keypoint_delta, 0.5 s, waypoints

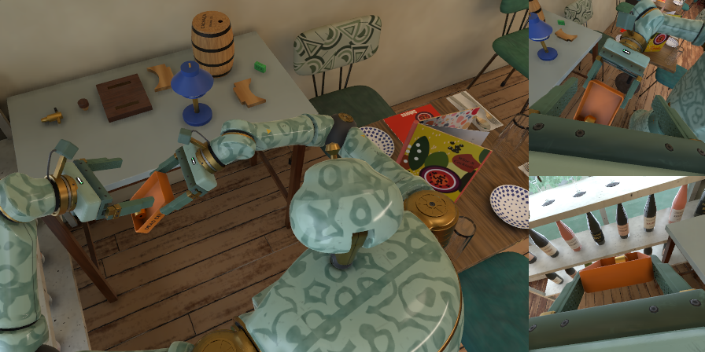R -214 768 520, -82 48 -31, -37 -2 93, 90. L -248 665 470, 65 52 56, 65 1 -76, 110. Base. Camera 1850, 1 81 59, 100 -2 0

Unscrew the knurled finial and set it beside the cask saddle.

R499469501496499509504499491 L500498499501501501500501501 B500500500
